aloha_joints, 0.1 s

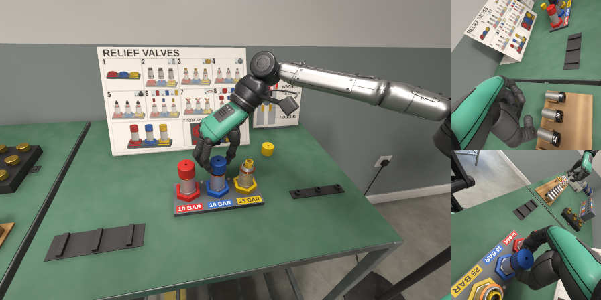R joints 104 57 -96 95 125 -70 -63, 489 -170 100, -1 0 -100, -8 100 0, 30, tips 15 25 124, 24 71 125, 6 70 125, -10 40 59, -21 40 54. L joints 116 75 -101 86 123 -71 -51, 521 361 152, 0 0 -100, -51 86 0, 13, tips 17 -27 107, 17 -67 108, 6 -43 74, -10 -41 66, -22 -40 59. Torso joints 222. Base. Head -22 31. Camera 150 -33 433, 71 -32 -63, -37 -93 6
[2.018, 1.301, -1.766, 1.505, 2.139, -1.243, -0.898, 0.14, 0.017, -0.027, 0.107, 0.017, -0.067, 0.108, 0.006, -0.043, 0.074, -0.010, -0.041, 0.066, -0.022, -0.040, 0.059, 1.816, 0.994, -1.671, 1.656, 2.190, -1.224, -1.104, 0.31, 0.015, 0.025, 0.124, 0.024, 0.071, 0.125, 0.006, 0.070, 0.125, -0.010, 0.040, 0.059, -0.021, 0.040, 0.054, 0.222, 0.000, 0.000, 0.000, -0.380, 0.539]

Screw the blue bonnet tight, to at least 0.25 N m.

[2.017, 1.300, -1.766, 1.503, 2.139, -1.242, -0.899, 0.14, 0.017, -0.027, 0.107, 0.017, -0.067, 0.108, 0.006, -0.044, 0.073, -0.010, -0.041, 0.065, -0.022, -0.040, 0.059, 1.873, 1.130, -1.730, 1.876, 1.959, -0.968, -0.560, 0.16, 0.017, 0.045, 0.118, 0.023, 0.061, 0.123, 0.006, 0.060, 0.121, -0.010, 0.041, 0.057, -0.021, 0.041, 0.053, 0.222, 0.000, 0.000, 0.000, -0.378, 0.539]
